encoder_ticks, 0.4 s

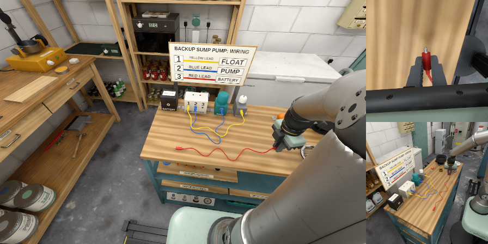R joints 8 5 -19 125 -5 46 52, 376 -192 76, 3 -12 -99, -97 -23 0, 13. Torso joints 470. Base. Camera 11 160 581, 67 9 -74, 13 -99 0
2140,2101,1826,3469,1991,2575,2645,13,470,0,0,2048

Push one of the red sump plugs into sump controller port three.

2055,2108,1916,3439,1989,2589,2569,0,470,0,0,2048
